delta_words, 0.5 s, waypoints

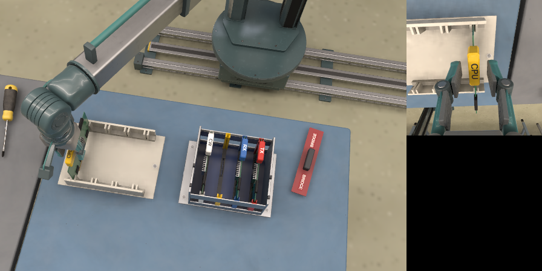R -270 1056 385, -1 100 0, -99 -1 15, 36. Base. Camera 1182, 4 92 38, 100 -4 0

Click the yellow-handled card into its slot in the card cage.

R down 10 tipaway 0 close 36
